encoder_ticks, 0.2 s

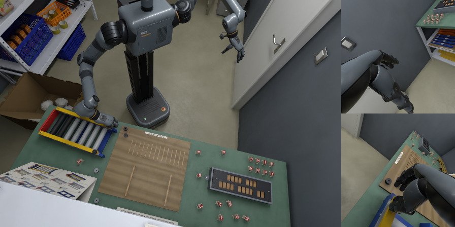R joints -27 36 27 117 75 -80 -55, 348 -449 107, 0 0 -100, 71 71 0, 39, tips 15 16 124, 26 72 124, 6 71 124, -13 41 66. L joints 88 138 -97 128 -100 50 -139, 398 441 325, 0 0 -100, -90 -43 0, 96, tips 17 13 122, 29 -106 123, 6 -107 125, -18 -107 121. Torso joints 799. Base. Camera 856 -433 1178, -32 30 -90, 54 84 9
1740,2457,2351,3381,2901,1137,1420,39,15,16,124,26,72,124,6,71,124,-13,41,66,3047,3621,949,3506,905,2617,462,96,17,13,122,29,-106,123,6,-107,125,-18,-107,121,799,0,0,2048

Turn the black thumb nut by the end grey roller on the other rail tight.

1698,2447,2389,3388,2930,1128,1384,31,18,24,123,26,71,125,6,71,124,-13,41,66,3047,3623,950,3507,906,2618,461,96,17,13,122,29,-106,123,6,-107,125,-18,-107,121,799,0,0,2049
